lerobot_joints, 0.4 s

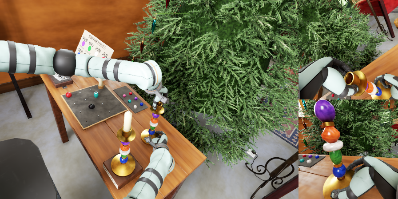R joints 37 7 -22 48 83 -32 11, 579 -11 16, 1 80 -60, 100 -1 2, 39, tips 19 3 104, 17 73 106, 5 37 61. L joints 70 15 -52 73 63 -110 106, 575 -1 213, 0 0 -100, -98 -22 0, 27, tips 13 -20 104, 20 -61 105, 5 -59 106. Torso joints 360. Base. Camera 172 -323 662, 56 52 -64, 76 -63 15
{"right_j1.pos": 36.7, "right_j2.pos": 7.5, "right_j3.pos": -22.4, "right_j4.pos": 47.8, "right_j5.pos": 83.0, "right_j6.pos": -32.3, "right_j7.pos": 11.0, "right_grip.pos": 48, "right_thumb_x.pos": 19.4, "right_thumb_y.pos": 3.3, "right_thumb_z.pos": 104.1, "right_index_x.pos": 17.4, "right_index_y.pos": 72.9, "right_index_z.pos": 105.8, "right_middle_x.pos": 5.3, "right_middle_y.pos": 36.8, "right_middle_z.pos": 61.0, "left_j1.pos": 70.1, "left_j2.pos": 15.1, "left_j3.pos": -51.6, "left_j4.pos": 72.6, "left_j5.pos": 63.3, "left_j6.pos": -109.9, "left_j7.pos": 106.1, "left_grip.pos": 33, "left_thumb_x.pos": 12.8, "left_thumb_y.pos": -20.1, "left_thumb_z.pos": 104.2, "left_index_x.pos": 19.6, "left_index_y.pos": -60.8, "left_index_z.pos": 105.4, "left_middle_x.pos": 5.2, "left_middle_y.pos": -58.5, "left_middle_z.pos": 105.6, "t1.pos": 360.2, "forward.pos": 0.0, "left.pos": 0.0, "turn_left.pos": 0.0}

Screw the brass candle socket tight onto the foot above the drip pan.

{"right_j1.pos": 37.4, "right_j2.pos": 6.8, "right_j3.pos": -22.3, "right_j4.pos": 45.1, "right_j5.pos": 83.5, "right_j6.pos": -32.3, "right_j7.pos": 9.6, "right_grip.pos": 44, "right_thumb_x.pos": 12.6, "right_thumb_y.pos": 6.2, "right_thumb_z.pos": 104.3, "right_index_x.pos": 12.9, "right_index_y.pos": 72.2, "right_index_z.pos": 105.7, "right_middle_x.pos": 5.3, "right_middle_y.pos": 36.9, "right_middle_z.pos": 61.1, "left_j1.pos": 67.1, "left_j2.pos": 23.7, "left_j3.pos": -48.8, "left_j4.pos": 74.0, "left_j5.pos": 74.4, "left_j6.pos": -79.5, "left_j7.pos": 42.5, "left_grip.pos": 12, "left_thumb_x.pos": 13.7, "left_thumb_y.pos": -29.9, "left_thumb_z.pos": 102.2, "left_index_x.pos": 19.7, "left_index_y.pos": -54.4, "left_index_z.pos": 104.5, "left_middle_x.pos": 5.1, "left_middle_y.pos": -51.8, "left_middle_z.pos": 104.0, "t1.pos": 359.6, "forward.pos": 0.1, "left.pos": -0.1, "turn_left.pos": 0.0}
